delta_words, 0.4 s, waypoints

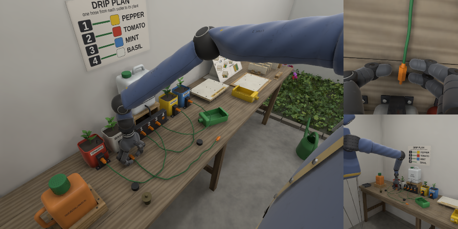R -221 814 662, 0 100 0, -67 0 -75, 32, tips 0 -29 159, 15 26 160, -15 26 160. Base. Camera 1566, -1 61 79, 100 2 0

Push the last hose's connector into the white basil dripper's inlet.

R down 2 near 6 cw 3 close 11t500505500i500495500m500494500 B500500500
